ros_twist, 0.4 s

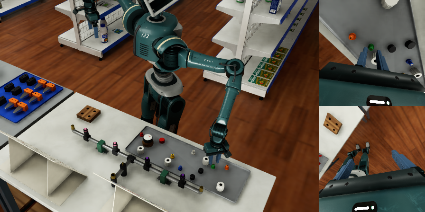R 300 -296 1226, 0 0 -100, 0 -100 0, 110. L 14 629 896, 0 0 -100, 98 -21 0, 26. Base. Camera 721 1441 2127, -34 -68 -65, -90 44 1

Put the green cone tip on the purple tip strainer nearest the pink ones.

right_twist: {linear: {x: 0.000, y: 0.000, z: 0.000}, angular: {x: 0.00, y: 0.00, z: 0.00}}
right_gripper: {position: 0.110}
left_twist: {linear: {x: -0.004, y: 0.000, z: -0.005}, angular: {x: 0.00, y: 0.00, z: 0.00}}
left_gripper: {position: 0.026}
cmd_vel: {linear: {x: 0.000, y: 0.000}, angular: {z: 0.000}}
